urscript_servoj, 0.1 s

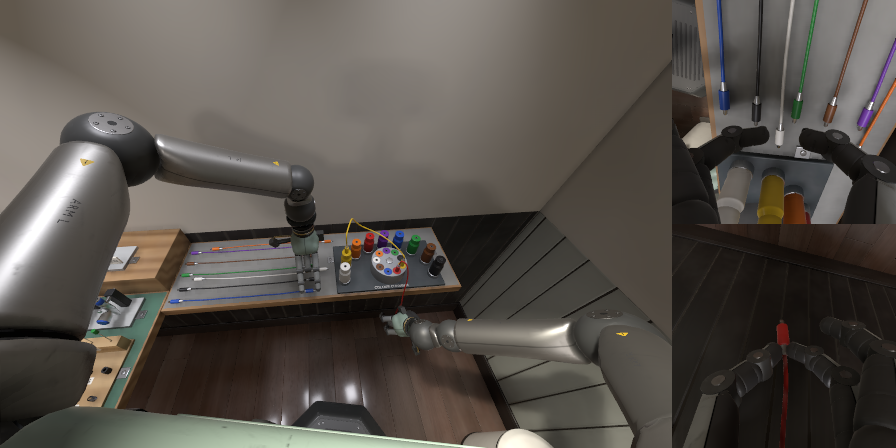R joints 52 40 -118 89 3 -38 -5, 498 -190 646, 54 13 -83, -41 90 -13, 2, tips 0 -10 145, 23 42 147, 0 9 146, -23 41 147. L joints 102 22 -123 94 -60 9 -5, 542 128 909, 0 0 -100, 97 23 0, 25, tips 0 22 129, 23 -103 129, 0 -20 131, -23 -102 129. Torso joints 786. Base. Camera 136 6 1514, 69 6 -72, 8 -100 0
servoj([0.9090, 0.6966, -2.0570, 1.5456, 0.0494, -0.6678, -0.0944]) # right
rq_move(252) # right
set_thumb([0.000, -0.010, 0.145]) # right
set_index([0.023, 0.042, 0.147]) # right
set_middle([0.000, 0.009, 0.146]) # right
set_ring([-0.023, 0.041, 0.147]) # right
servoj([1.7776, 0.3760, -2.1536, 1.6420, -1.0555, 0.1536, -0.0917]) # left
rq_move(204) # left
set_thumb([0.000, 0.022, 0.129]) # left
set_index([0.023, -0.103, 0.129]) # left
set_middle([0.000, -0.020, 0.131]) # left
set_ring([-0.023, -0.102, 0.129]) # left
set_torso([0.786])
set_base([0.000, 0.000, 0.0000])

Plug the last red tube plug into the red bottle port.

rq_move(255) # right
set_thumb([0.000, -0.002, 0.141]) # right
set_index([0.023, 0.041, 0.147]) # right
set_middle([0.000, -0.003, 0.141]) # right
set_thumb([0.000, 0.023, 0.129]) # left
set_ring([-0.023, -0.102, 0.130]) # left
set_base([0.000, 0.000, 0.0004])
